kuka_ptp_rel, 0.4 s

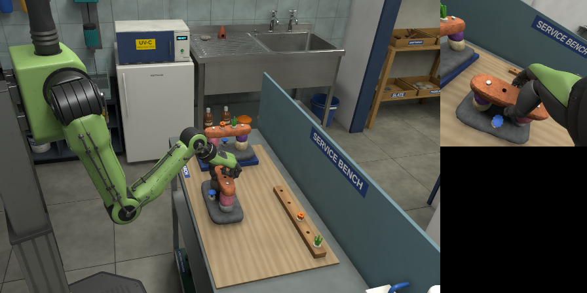R joints 6 7 121 -88 24, 501 -190 996, 10 13 -99, 94 -33 5, 48, tips 15 14 125, 23 77 125, 6 78 125, -10 43 56. Torso joints 821. Base. Camera -60 -1029 1767, 46 71 -54, 85 -52 4

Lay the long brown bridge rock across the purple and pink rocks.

PTP_REL {A1 -0.35, A2 -0.06, A3 -0.51, A4 0.85, A5 0.01}
GRIP(33.5)
SET_thumb({thumb_x -2.3, thumb_y -27.1, thumb_z 9.0})
SET_index({index_x 1.5, index_y 13.8, index_z 3.0})
SET_middle({middle_x 0.4, middle_y 13.6, middle_z 4.7})
